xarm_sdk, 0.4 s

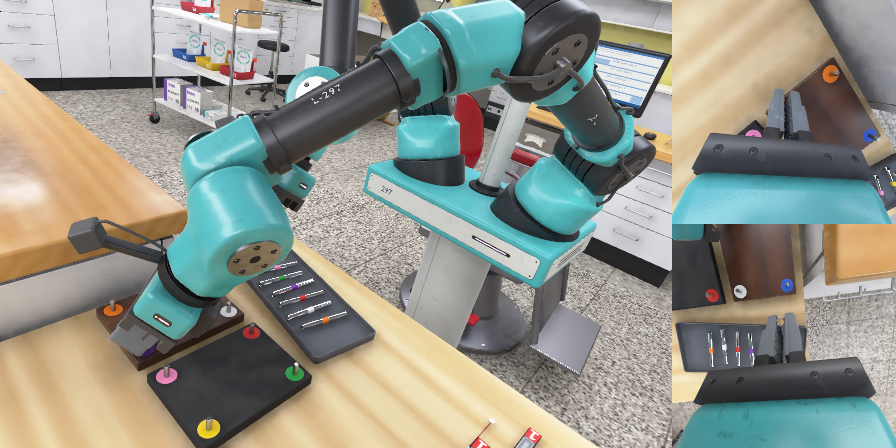R 666 -31 100, 53 -8 -84, 7 -99 13, 7. L 843 32 35, 39 -40 -83, -71 -70 0, 5. Camera 984 403 403, -67 -57 -47, -70 69 17
right.set_servo_cartesian([665.7, -30.8, 99.8, 171.1, -31.4, 8.6])
right.set_gripper_position(64)
left.set_servo_cartesian([843.2, 32.1, 34.6, 179.8, -34.0, -45.4])
left.set_gripper_position(49)

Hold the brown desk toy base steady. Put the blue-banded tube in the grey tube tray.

right.set_servo_cartesian([648.7, -18.1, 98.8, 157.8, -26.4, 27.7])
right.set_gripper_position(3)
left.set_servo_cartesian([842.8, 31.7, 31.5, 179.7, -33.9, -45.3])
left.set_gripper_position(3)
